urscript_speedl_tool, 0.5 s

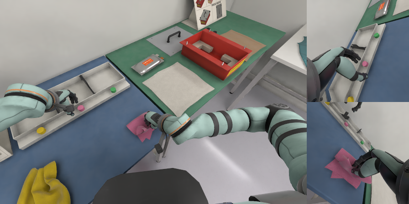R -8 516 243, -11 99 13, -64 -17 75, 0, tips 14 32 104, 20 45 105, 4 43 105. L -307 442 281, 0 100 0, 19 0 -98, 44, tips 12 -11 104, 20 -67 105, 5 -67 105. Base. Camera 576, 1 82 57, 100 -1 0

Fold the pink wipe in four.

speedl(in_tool([0.000, -0.032, 0.050, 0.00, 0.00, 0.00]), a=5) # right
rq_move(255) # right
set_thumb([0.000, 0.000, 0.000]) # right
set_index([0.000, 0.000, 0.000]) # right
set_middle([0.000, 0.000, 0.000]) # right
speedl(in_tool([0.000, 0.000, 0.000, 0.00, 0.00, 0.00]), a=5) # left
rq_move(116) # left
set_thumb([0.000, 0.000, 0.000]) # left
set_index([0.000, 0.000, 0.000]) # left
set_middle([0.000, 0.000, 0.000]) # left
set_base([0.000, 0.000, 0.000])
